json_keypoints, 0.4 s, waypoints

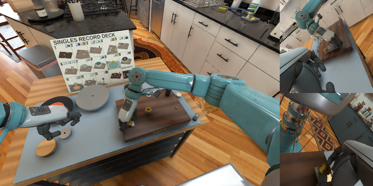R 401 -57 63, 0 -1 -100, -63 78 0, 12, tips 17 27 107, 18 65 108, 6 43 74. L 387 152 173, 1 0 -100, -42 91 0, 19, tips 17 -23 106, 17 -70 108, 6 -44 74. Base. Head -18 49. Camera 143 -24 560, 63 -20 -75, -30 -95 0
{"right": {"points": [401.8, -56.6, 182.9, 411.3, -69.8, 63.0, 391.1, -45.0, 62.9], "thumb": [17.2, 27.0, 106.6], "index": [17.7, 64.7, 108.1], "middle": [6.2, 43.3, 74.4]}, "left": {"points": [386.7, 151.4, 293.3, 379.2, 169.4, 173.4, 395.5, 134.2, 173.3], "thumb": [16.9, -23.3, 106.5], "index": [16.9, -70.4, 107.9], "middle": [6.4, -43.7, 74.0]}, "base": [0.0, 0.0, 0.000], "head": [-0.310, 0.848]}

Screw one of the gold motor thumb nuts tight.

{"right": {"points": [401.0, -58.8, 180.9, 399.9, -69.3, 61.0, 401.3, -49.3, 60.9], "thumb": [18.0, 35.4, 103.5], "index": [19.6, 55.3, 103.8], "middle": [6.2, 43.3, 71.4]}, "left": {"points": [386.5, 150.4, 293.0, 379.3, 168.3, 173.1, 395.1, 133.6, 173.0], "thumb": [16.8, -23.3, 106.5], "index": [16.9, -70.5, 107.9], "middle": [6.4, -43.5, 73.2]}, "base": [0.0, 0.7, 0.000]}
